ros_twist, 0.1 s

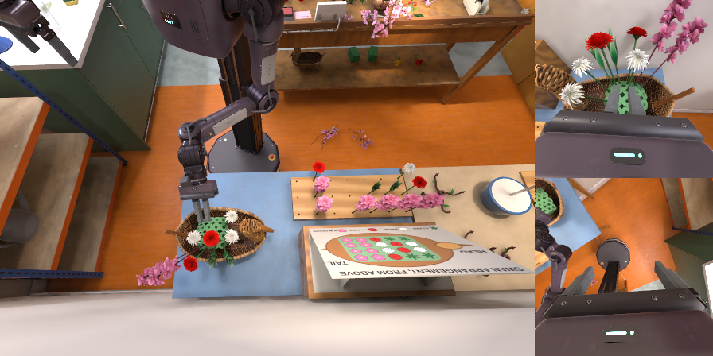R 401 -194 536, 0 0 -100, 0 -100 0, 110. L 580 222 180, 71 43 -56, 40 -90 -17, 15. Base. Camera 659 493 960, -34 -16 -92, -39 92 -2

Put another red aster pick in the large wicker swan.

right_twist: {linear: {x: 0.000, y: 0.000, z: 0.000}, angular: {x: 0.00, y: 0.00, z: 0.00}}
right_gripper: {position: 0.110}
left_twist: {linear: {x: -0.219, y: 0.092, z: -0.035}, angular: {x: -0.24, y: -0.30, z: -0.01}}
left_gripper: {position: 0.024}
cmd_vel: {linear: {x: 0.000, y: 0.000}, angular: {z: 0.00}}
